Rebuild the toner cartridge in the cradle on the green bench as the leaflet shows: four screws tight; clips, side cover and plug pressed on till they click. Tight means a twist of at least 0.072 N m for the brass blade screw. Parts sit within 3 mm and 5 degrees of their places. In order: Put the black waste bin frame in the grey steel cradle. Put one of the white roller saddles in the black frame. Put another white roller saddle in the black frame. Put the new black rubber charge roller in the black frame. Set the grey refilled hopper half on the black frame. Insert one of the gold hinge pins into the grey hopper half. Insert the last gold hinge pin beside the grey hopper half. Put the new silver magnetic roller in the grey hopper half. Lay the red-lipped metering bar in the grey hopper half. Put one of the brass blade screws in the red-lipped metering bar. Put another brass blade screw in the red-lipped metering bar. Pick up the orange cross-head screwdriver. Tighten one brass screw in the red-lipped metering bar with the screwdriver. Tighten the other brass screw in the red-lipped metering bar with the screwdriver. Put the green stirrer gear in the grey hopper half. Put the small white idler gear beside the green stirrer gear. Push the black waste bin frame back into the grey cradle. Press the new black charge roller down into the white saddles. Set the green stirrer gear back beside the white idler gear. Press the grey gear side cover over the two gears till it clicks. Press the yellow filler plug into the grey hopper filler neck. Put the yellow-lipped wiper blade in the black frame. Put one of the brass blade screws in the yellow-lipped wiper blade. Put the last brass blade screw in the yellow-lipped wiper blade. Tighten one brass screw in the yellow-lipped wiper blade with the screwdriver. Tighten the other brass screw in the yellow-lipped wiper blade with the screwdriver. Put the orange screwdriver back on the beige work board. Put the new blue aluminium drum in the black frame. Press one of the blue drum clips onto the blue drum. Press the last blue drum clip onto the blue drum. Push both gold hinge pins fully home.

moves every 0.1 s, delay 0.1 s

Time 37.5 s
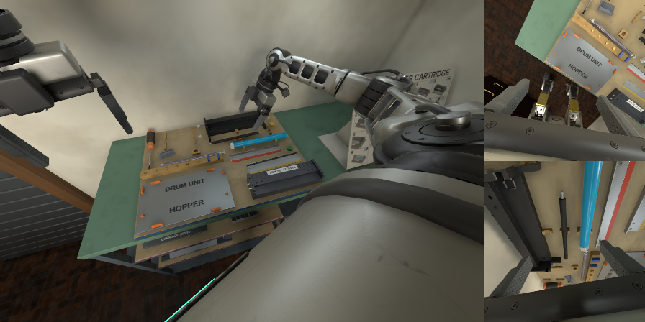C552 R500599378461592493539510408110e572549331 L438549295500600500579500561110e396509239 E462551

R458503507502505493500e461493516
R464499510505505492500e464489513
R470495513508504491500e466486511
R476491516509504491500e468484509
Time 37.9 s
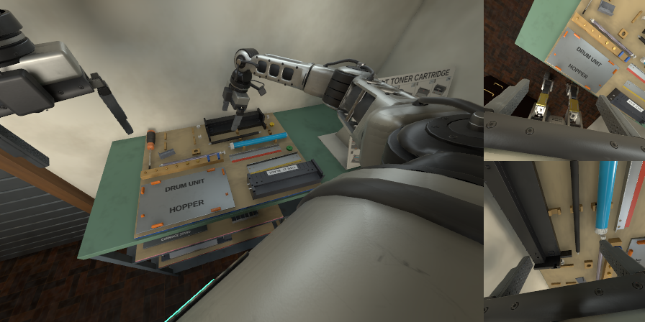C552 R484599383472596501534511406110e556544337 L438549295500600500579500561110e396510238 E462551

R481488518510504491500e470484507
R485486518511503492500e475484505
R488485517511503493500e480484503
R490485516509503494500e482486501
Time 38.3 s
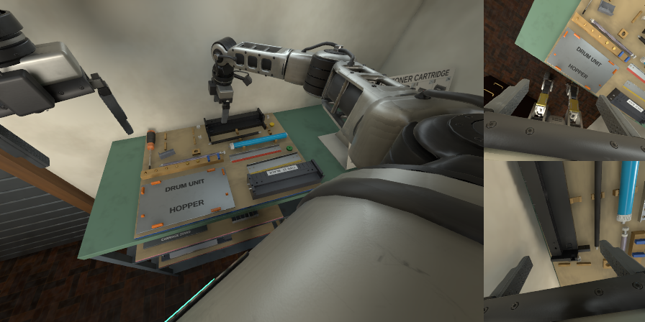C552 R477594390485597517531521407110e545538339 L438549295500600500579500561110e396510239 E462551

R492486514508503495500e484486501
R494488511507502497500
R497490507505501498500
R498493505
